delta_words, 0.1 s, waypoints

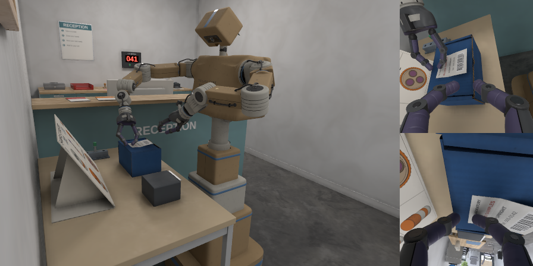R -315 363 1106, 25 80 -55, 83 12 55, 16, tips 0 -17 146, 0 16 146. L -150 296 1097, -62 65 44, 76 36 54, 18, tips 0 18 147, 0 -17 146. Base. Camera 494, 1 26 96, 100 -4 0

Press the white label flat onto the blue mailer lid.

R right 1 down 10 away 2 tipaway 1 open 13t500501500i500513505 L right 1 near 1 tipaway 0 open 1t500500500i500500500 B500500500
